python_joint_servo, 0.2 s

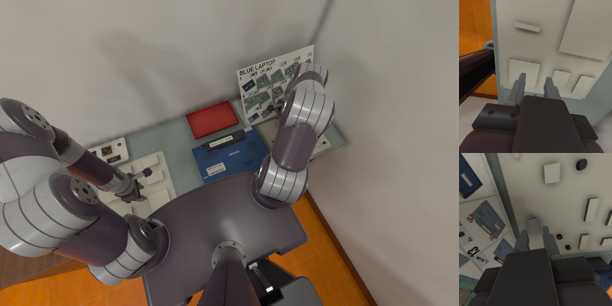R joints 43 51 46 50 0 33 44, 394 -494 46, 0 1 -100, -100 -5 0, 31. L joints 16 27 43 118 1 -7 73, 283 251 102, 0 0 -100, 100 0 0, 40. Torso joints 815. Base. Camera -4 -24 863, 37 -16 -91, -40 -92 0
right.servo_j([0.744, 0.892, 0.811, 0.864, 0.007, 0.577, 0.770])
right.gripper.move(0.031)
left.servo_j([0.273, 0.464, 0.750, 2.058, 0.018, -0.127, 1.279])
left.gripper.move(0.040)
torso.move(0.815)
base.move(0.000, 0.000, 0.000)

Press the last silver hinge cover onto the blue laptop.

right.servo_j([0.744, 0.979, 0.780, 0.808, 0.007, 0.576, 0.767])
left.servo_j([0.273, 0.464, 0.750, 2.057, 0.017, -0.127, 1.279])
